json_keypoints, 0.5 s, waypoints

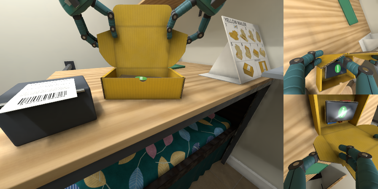R 579 -122 1012, 44 46 -77, -10 88 46, 41, tips 0 -30 146, 12 28 147, -12 28 146. L 585 121 1011, 47 -44 -77, -5 -88 48, 41, tips 0 28 145, 12 -27 146, -12 -32 147. Base. Head 0 25. Camera 193 0 979, 91 0 -42, 0 -100 0
{"right": {"points": [525.5, -176.4, 1104.6, 582.0, -148.9, 997.8, 575.6, -94.7, 1026.1], "thumb": [0.0, -30.5, 146.3], "index": [11.5, 28.2, 146.8], "middle": [-11.5, 28.0, 146.5]}, "left": {"points": [529.3, 173.9, 1103.5, 583.8, 94.3, 1025.9, 586.6, 147.4, 997.0], "thumb": [0.0, 28.4, 145.2], "index": [11.5, -26.9, 146.3], "middle": [-11.5, -31.7, 147.0]}, "base": [0.0, 0.0, 0.000], "head": [0.001, 0.437]}

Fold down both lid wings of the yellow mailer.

{"right": {"points": [519.3, -168.8, 1108.4, 567.5, -137.8, 998.9, 577.1, -90.3, 1032.4], "thumb": [0.0, -28.5, 145.1], "index": [11.5, 28.3, 146.1]}, "left": {"points": [522.7, 171.9, 1106.3, 583.7, 100.2, 1028.1, 573.5, 137.8, 1000.3], "thumb": [0.0, 22.5, 145.0], "index": [11.5, -22.1, 145.9], "middle": [-11.5, -23.5, 145.7]}, "head": [-0.009, 0.436]}
